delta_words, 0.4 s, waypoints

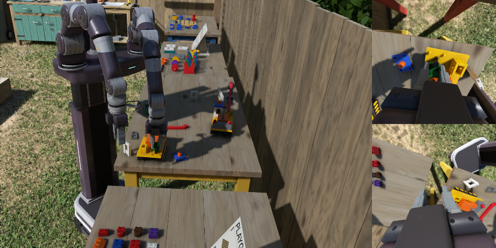R -241 672 1150, 0 100 1, -46 -1 89, 41. L -104 797 1308, 0 100 -1, -100 0 7, 25. Base. Camera 1677, 2 46 89, 100 -4 0

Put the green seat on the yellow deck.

R right 0 tipaway 0 L down 5 away 1 tipaway 0 close 25 B500500499
